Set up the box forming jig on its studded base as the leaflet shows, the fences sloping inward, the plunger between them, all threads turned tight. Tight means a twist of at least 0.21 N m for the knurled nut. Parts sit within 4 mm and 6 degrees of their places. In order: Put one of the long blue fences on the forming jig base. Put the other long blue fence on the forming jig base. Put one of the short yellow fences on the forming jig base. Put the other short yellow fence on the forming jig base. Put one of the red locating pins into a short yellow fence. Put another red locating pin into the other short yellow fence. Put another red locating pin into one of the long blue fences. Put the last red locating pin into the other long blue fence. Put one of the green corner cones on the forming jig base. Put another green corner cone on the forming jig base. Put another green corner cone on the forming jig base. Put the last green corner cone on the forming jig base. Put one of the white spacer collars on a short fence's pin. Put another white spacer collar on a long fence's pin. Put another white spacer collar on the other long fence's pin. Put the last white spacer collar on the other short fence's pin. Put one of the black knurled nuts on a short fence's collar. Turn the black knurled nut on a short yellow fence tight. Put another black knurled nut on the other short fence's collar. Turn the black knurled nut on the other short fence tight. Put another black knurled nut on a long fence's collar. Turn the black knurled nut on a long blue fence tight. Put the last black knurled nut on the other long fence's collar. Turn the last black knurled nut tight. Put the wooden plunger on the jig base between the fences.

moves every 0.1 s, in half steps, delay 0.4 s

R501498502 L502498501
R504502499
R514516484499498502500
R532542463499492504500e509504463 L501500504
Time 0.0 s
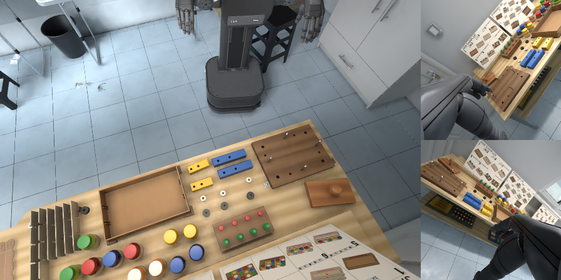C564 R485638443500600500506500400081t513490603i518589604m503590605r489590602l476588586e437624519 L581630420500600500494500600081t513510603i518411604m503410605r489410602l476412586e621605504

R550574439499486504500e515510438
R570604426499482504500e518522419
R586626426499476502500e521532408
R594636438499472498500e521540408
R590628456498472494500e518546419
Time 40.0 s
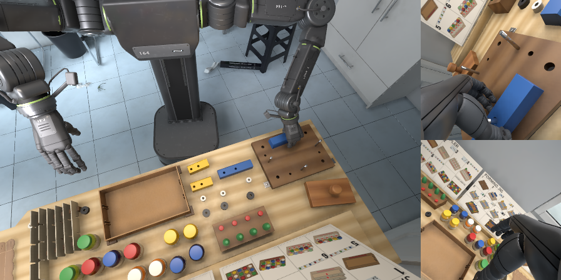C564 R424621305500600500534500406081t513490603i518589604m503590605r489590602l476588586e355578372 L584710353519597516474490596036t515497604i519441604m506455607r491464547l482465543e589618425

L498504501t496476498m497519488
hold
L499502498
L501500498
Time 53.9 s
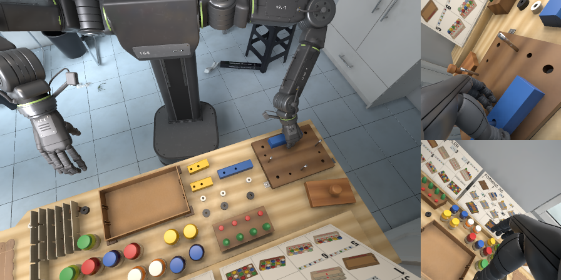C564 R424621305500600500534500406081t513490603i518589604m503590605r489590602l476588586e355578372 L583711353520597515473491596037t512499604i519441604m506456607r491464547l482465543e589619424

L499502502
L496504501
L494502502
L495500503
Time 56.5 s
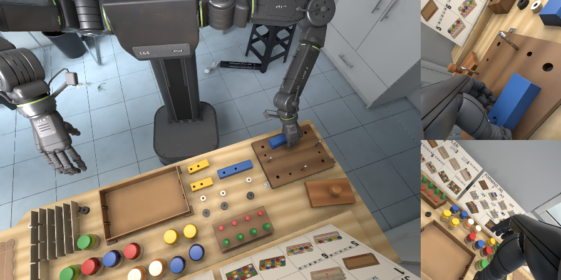C564 R424621304500600500534500406081t513490603i518589604m503590605r489590602l476588586e355578372 L583710353520597515473490596036t515497605i519441604m506455607r491464547l482465543e589619425

L499500498
L498502501
L499504502
L499504502m497518489
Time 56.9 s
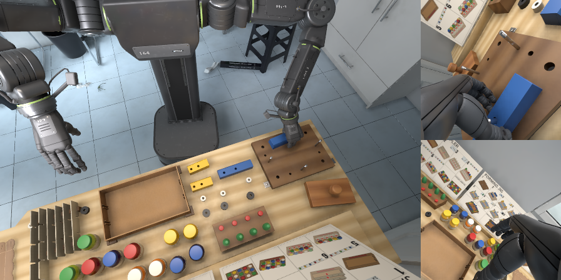C564 R424621305500600500534500406081t513490603i518589604m503590605r489590602l476588586e355578372 L584710353520597515473490596037t515498604i519441604m506455607r491464547l482465543e589619425

L499506502
hold
L499502502
hold
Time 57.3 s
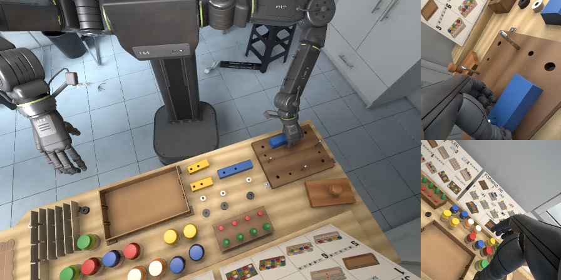C564 R424621305500600500534500406081t513490603i518589604m503590605r489590602l476588586e355578372 L584710353520597515473491596037t515498604i519441604m506456606r491464547l482465543e589619425

hold
L499502502502500499500
hold
L491502504
L489502505t495475498
L493498506
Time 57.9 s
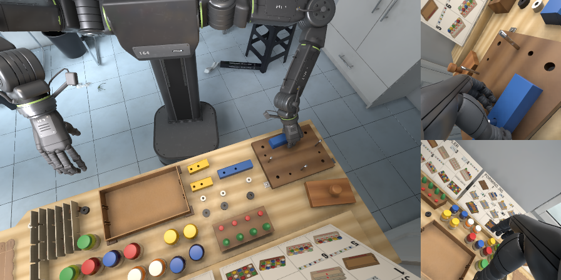C564 R424621304500600500534500406081t513490603i518589604m503590605r489590602l476588586e355578372 L584711353520597515473491596037t514498604i519441604m506456607r491464547l482465543e589619425

L501500504
Lt497477498
L503502503
L501504502
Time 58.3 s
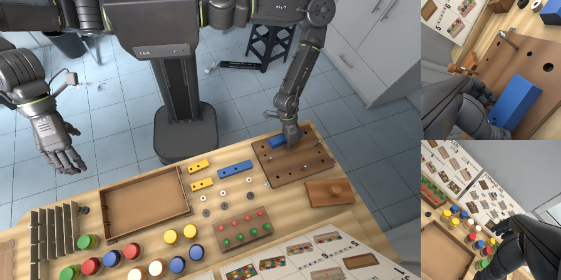C564 R424621304500600500534500406081t513490603i518589604m503590605r489590602l476588586e355578372 L583711353521597516473490596037t514498604i519441604m506455607r491464547l482465543e589619424

hold
L501504504
L502502506
L502500506
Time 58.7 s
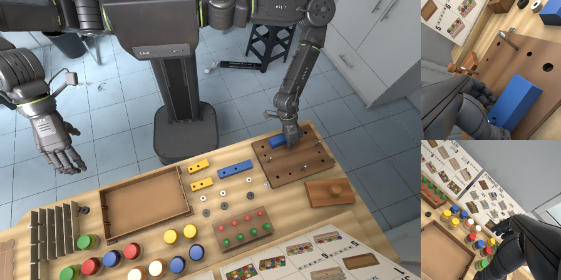C564 R424621305500600500534500406081t513490603i518589604m503590605r489590602l476588586e355578372 L583710353520597516473490596037t513497604i519441604m506454607r491464547l482465543e589619425

L501500504
L503498503
L503498503
L503498503
L502496501
L500498500
